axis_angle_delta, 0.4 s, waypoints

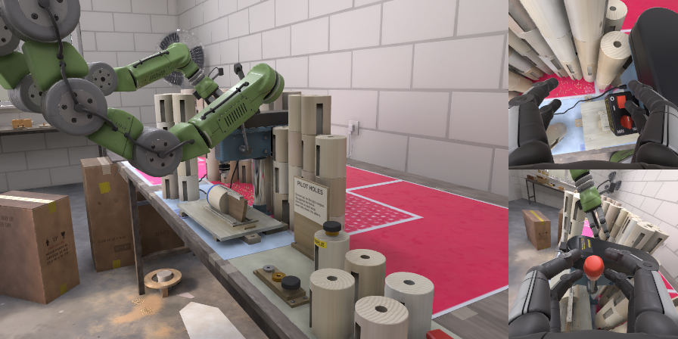R 638 -62 395, 43 87 -25, 88 -35 32, 33, tips 18 -25 146, 18 25 146, -18 25 146, -18 -25 147. L 782 161 355, 59 -26 -77, -41 -91 0, 104, tips 18 60 146, 18 -60 147, -18 -60 146, -18 60 147. Base. Camera -152 -965 466, 67 71 -22, 72 -69 -2

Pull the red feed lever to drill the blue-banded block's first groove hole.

right position: -0.4 0.1 -0.2; rotation: -0.37 -0.93 0.00 2.1; gripper: 3.4; thumb: 0.0 0.0 0.0; index: 0.0 0.1 0.0; middle: 0.0 0.1 0.0; ring: 0.0 0.0 0.0
left position: -0.7 0.3 -0.1; gripper: 10.4; index: 0.0 -0.1 0.0; middle: 0.0 -0.1 0.1; ring: 0.0 -0.1 0.0
base: 0.0 0.0 0.0
